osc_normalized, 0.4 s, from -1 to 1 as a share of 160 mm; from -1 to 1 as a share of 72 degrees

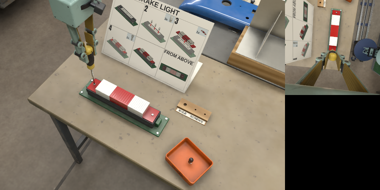R 720 -63 238, 0 -1 -100, -100 3 0, 31. Camera 286 -509 890, 49 26 -83, 51 -86 3

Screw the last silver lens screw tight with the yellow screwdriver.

[0.002, 0.002, 0.000, -0.002, 0.001, -0.488, 0.74]
